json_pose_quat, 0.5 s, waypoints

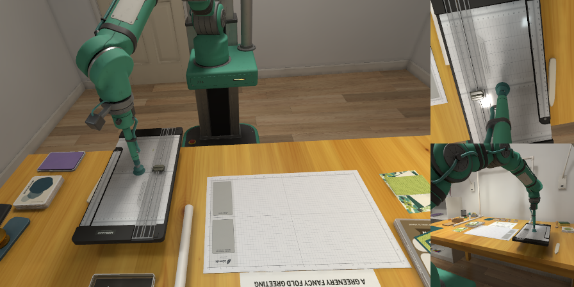R 729 -182 74, 1 -3 -100, 0 -100 3, 0. Camera 1226 66 577, -77 -6 -64, -1 100 -8
{"arm": {"position": [0.729, -0.182, 0.074], "rotation": [0.017, 1.000, -0.001, 0.004], "gripper": 0.000}}

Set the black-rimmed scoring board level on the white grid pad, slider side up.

{"arm": {"position": [0.734, -0.157, 0.074], "rotation": [0.018, 0.998, 0.055, 0.008]}}
